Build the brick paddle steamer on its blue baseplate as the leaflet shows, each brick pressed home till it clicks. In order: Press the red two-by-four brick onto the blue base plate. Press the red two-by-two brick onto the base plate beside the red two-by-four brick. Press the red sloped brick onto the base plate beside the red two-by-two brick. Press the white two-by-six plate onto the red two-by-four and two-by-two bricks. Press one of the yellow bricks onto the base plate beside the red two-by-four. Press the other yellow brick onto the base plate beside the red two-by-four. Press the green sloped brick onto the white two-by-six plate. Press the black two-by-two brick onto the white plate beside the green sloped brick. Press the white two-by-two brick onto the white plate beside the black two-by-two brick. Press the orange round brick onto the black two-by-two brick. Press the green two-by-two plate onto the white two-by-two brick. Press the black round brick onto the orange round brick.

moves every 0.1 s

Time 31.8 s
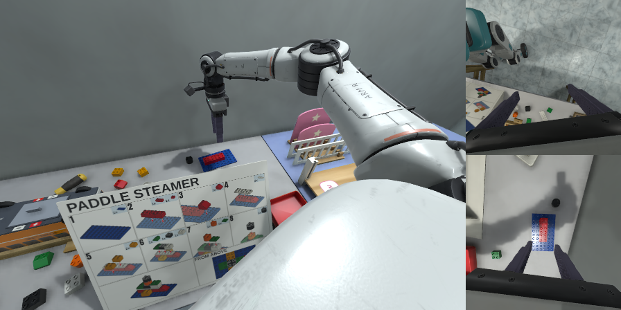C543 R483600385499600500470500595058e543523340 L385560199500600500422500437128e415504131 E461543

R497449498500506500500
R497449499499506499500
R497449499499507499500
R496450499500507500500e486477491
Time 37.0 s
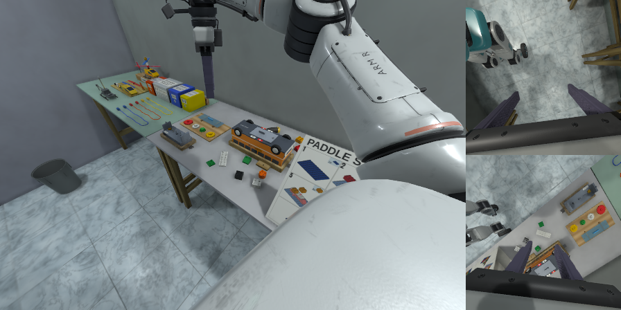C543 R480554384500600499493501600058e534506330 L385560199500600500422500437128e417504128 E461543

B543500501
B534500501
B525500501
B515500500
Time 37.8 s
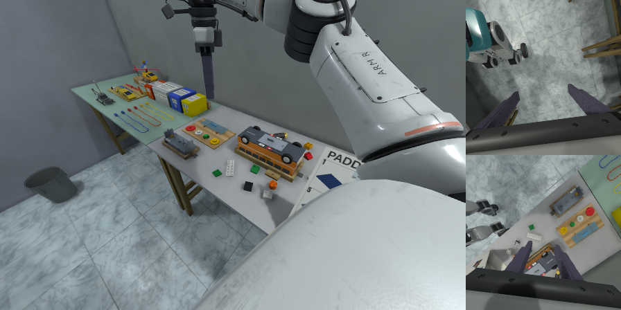C543 R480554384500600500493500600058e531506333 L385560199500600500422500437128e415504131 E461543

R501502502 B511500461
L500500502 B514500451
R501499500500501501500 B516499442
R500500501 B518499435
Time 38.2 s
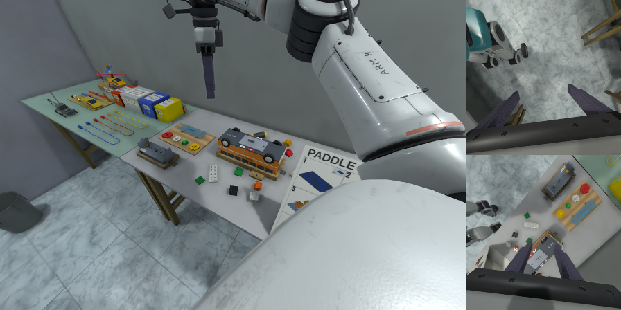C543 R481554384499600500494500600058e530506333 L385560199500600500422500437128e417504128 E461543

R501500501500500500500 B520499430
B521499427
R500500500 B521498425
B520498424
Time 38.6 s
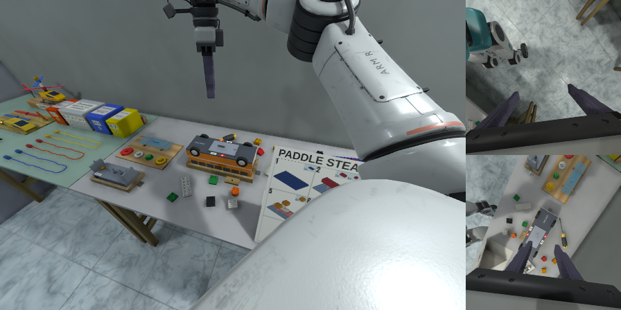C543 R481554384500600500494500600058e533506333 L385560199500600500422500437128e415504131 E461543

B520498425
L500500500 B519499429
B518499434
B517499440
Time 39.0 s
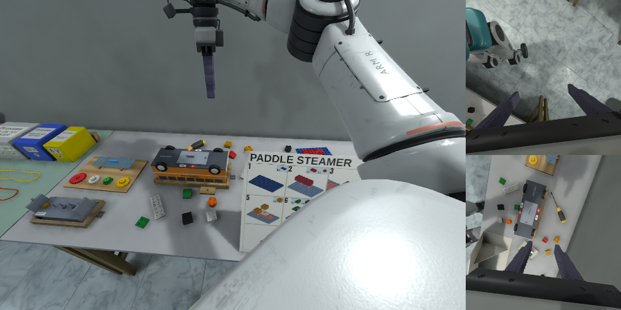C543 R481554384499600500494500600058e531506333 L385560199500600500422500437128e417504128 E461543

B514499448
B511500458
R499499499 B509500468
L500500498 B506500478
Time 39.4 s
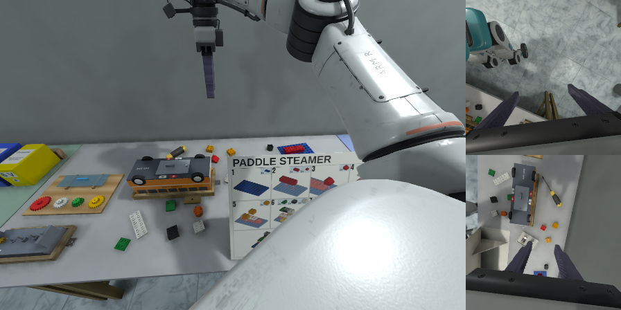C543 R481554384499600500494500600058e532506333 L385560199500600500422500437128e415504130 E461543

R499500499 B503500490
R500500499
hold
L500500499
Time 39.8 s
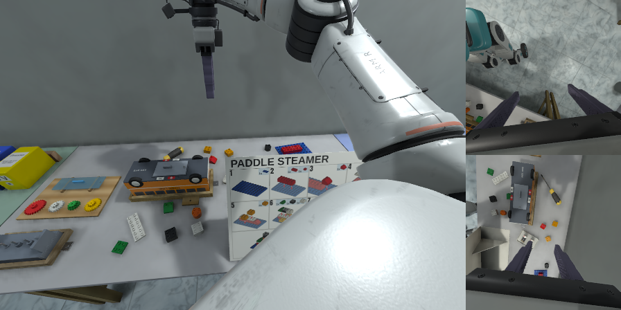C543 R481554384500600500494500600058e532506333 L385560199500600500422500437128e415504131 E461543

hold
hold
hold
R499510500500502500500
R498522499500505500500
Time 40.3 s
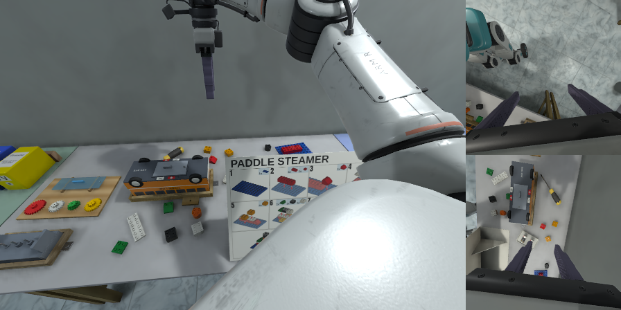C543 R480556384500600500495500600058e533507333 L385560198500600500422500437128e415504131 E461543

R498534499500506500500
R497542500500505500500
R496546499500505500500
R496547499500506500500
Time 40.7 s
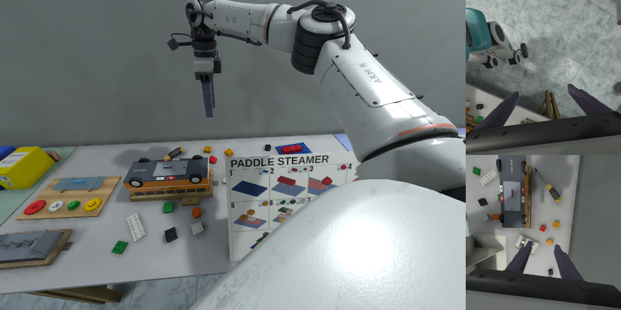C543 R479571383500600500502500600058e537513336 L385560198500600500422500437128e415504130 E461543

R497547499500506500500
R497547499500505500500
R496547499500505500500
R496547499500506501500
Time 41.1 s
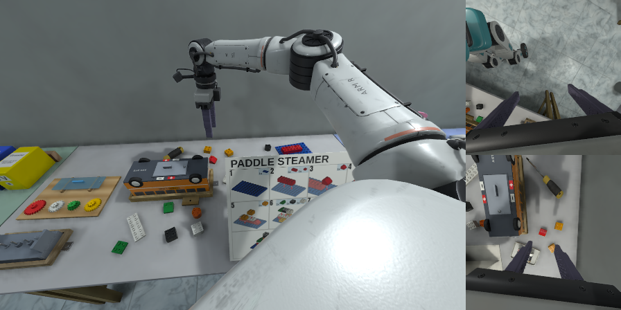C543 R478592383501600500511500599058e538522339 L385560198500600500422500437128e415504130 E461543

R496546499500505501500e498516502
R497546499500505500500
R497542499500505500500
R497538499501505500500
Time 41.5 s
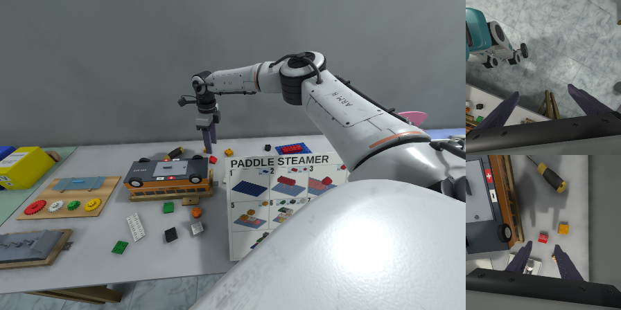C543 R476613382500600499519501598058e535530340 L385560198500600500422500437128e415504130 E461543

R498527500501505500500
R499517500500504501500
R500508500500502501500
hold
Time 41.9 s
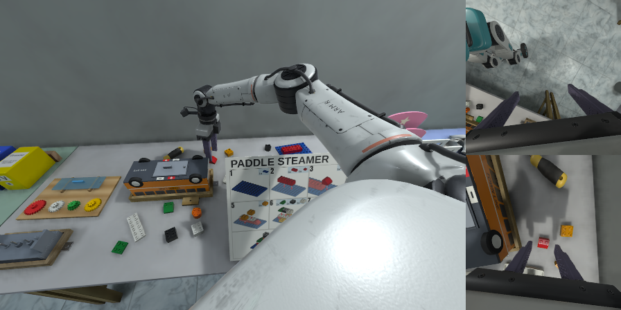C543 R475624382500600500526500597058e534535340 L385560198500600500422500437128e415504130 E461543

hold
hold
hold
R500508500500502500500
R501517500500504499500
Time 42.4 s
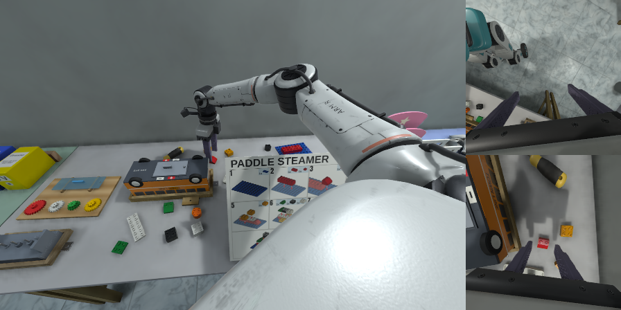C543 R475624382500600500526500597058e534535340 L385560198500600500422500437128e415504130 E461543

R501520499500503499500
R500516500
R500509500
hold
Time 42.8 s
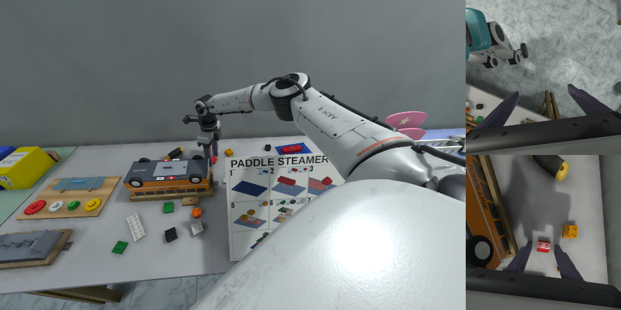C543 R476632382501600500530500596058e532539340 L385560198500600500422500437128e415504130 E461543

hold
R500499500500500500460
R500499500500500500460
R500500500500500500460
R500500500500500500460
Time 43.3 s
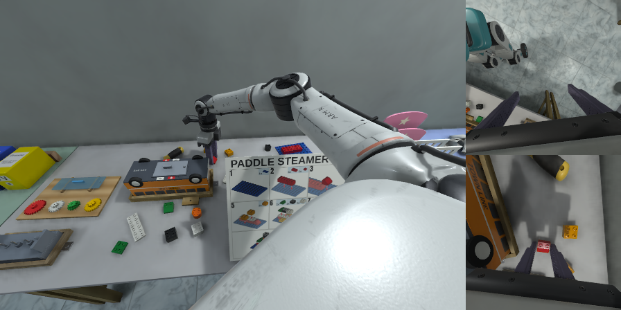C543 R476632382501600500530500596031e532539340 L385560198500600500422500437128e415504130 E461543

R500500500500500500469
hold
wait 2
R500489500
R502476501500500501500
